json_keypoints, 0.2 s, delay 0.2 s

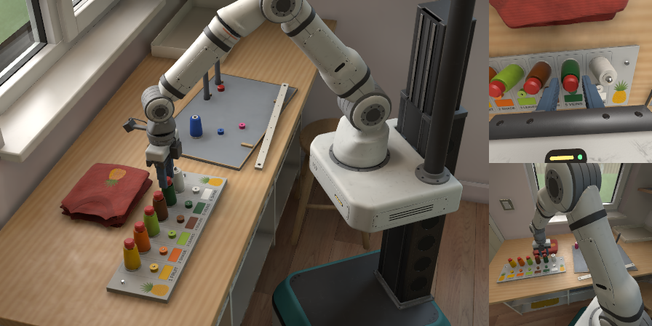R 589 -35 98, 0 0 -100, -57 -82 0, 35. Base. Camera 820 1350 1176, -24 -76 -60, -95 32 -2
{"arm": {"points": [589.3, -35.3, 217.7, 604.7, -12.7, 97.7, 573.7, -57.8, 97.7]}, "base": [0.0, 0.0, 0.000]}

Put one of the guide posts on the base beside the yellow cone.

{"arm": {"points": [585.6, -40.9, 235.5, 601.1, -18.2, 115.5, 570.1, -63.4, 115.5]}}
